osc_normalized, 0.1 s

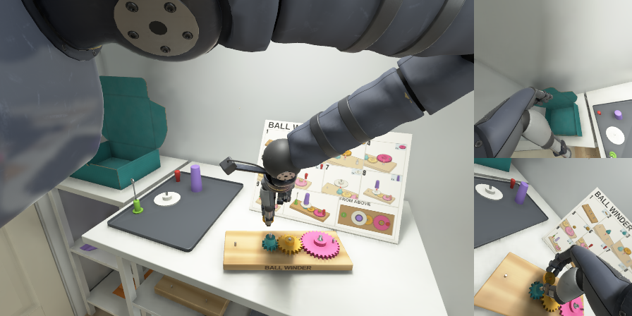R 340 -365 105, 0 0 -100, 99 -11 0, 19, tips 15 25 124, 24 60 125, 5 59 125, -10 41 57, -22 41 52. L 609 32 550, 0 0 -100, -100 0 0, 96, tips 15 12 123, 21 -106 124, 4 -106 125, -13 -107 122, -28 -104 102. Camera -181 -282 476, 92 -1 -39, -1 -100 0

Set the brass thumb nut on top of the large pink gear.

[-0.019, -0.141, -0.010, 0.000, 0.001, 0.018, 0.91, 0.000, 0.000, 0.000, 0.000, 0.000, 0.000, 0.000, 0.000, 0.000, 0.000, 0.000, 0.000, 0.000, 0.000, 0.000, 0.000, 0.000, 0.000, 0.000, 0.000, 0.000, -1.00, 0.000, 0.000, 0.000, 0.000, 0.000, 0.000, 0.000, 0.000, 0.000, 0.000, 0.000, 0.000, 0.000, 0.000, 0.000]
